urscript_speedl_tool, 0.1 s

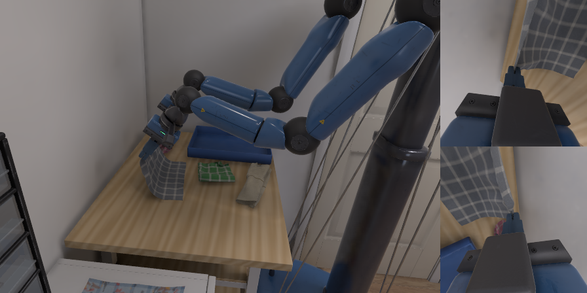R -204 425 992, -58 81 -2, -81 -58 1, 3. L -204 426 786, -59 81 3, 81 59 1, 2. Base. Camera 583, 3 44 90, 100 -6 0

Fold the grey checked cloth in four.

speedl(in_tool([-0.004, 0.010, 0.112, -0.09, -0.03, 0.00]), a=5) # right
rq_move(245) # right
speedl(in_tool([-0.006, -0.010, 0.110, 0.10, 0.02, -0.02]), a=5) # left
rq_move(246) # left
set_base([0.000, 0.000, 0.00])
